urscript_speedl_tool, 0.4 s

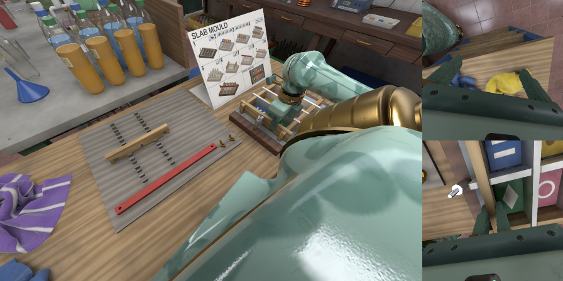R 227 420 370, 1 100 0, 76 0 65, 13. L -474 298 -424, -1 100 1, -98 -1 -22, 110. Base. Head -48 54. Camera 1310, 0 81 59, 100 0 0

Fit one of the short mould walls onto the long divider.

speedl(in_tool([0.001, 0.001, -0.001, -0.01, 0.00, 0.00]), a=5) # right
rq_move(199) # right
speedl(in_tool([0.000, 0.000, 0.000, 0.00, 0.00, 0.00]), a=5) # left
rq_move(0) # left
set_base([0.000, 0.000, 0.000])
set_head([0.00, 0.00])
